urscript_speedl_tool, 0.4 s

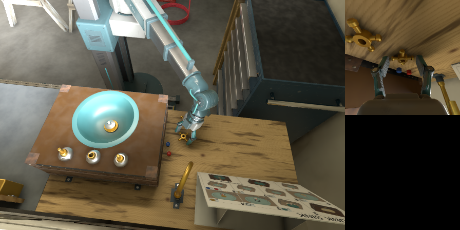R 73 806 350, -30 92 -24, 63 0 -78, 67. Camera 823, 3 87 49, 100 -3 0

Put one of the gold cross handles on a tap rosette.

speedl(in_tool([0.000, 0.000, 0.000, 0.00, 0.00, 0.00]), a=5)
rq_move(195)
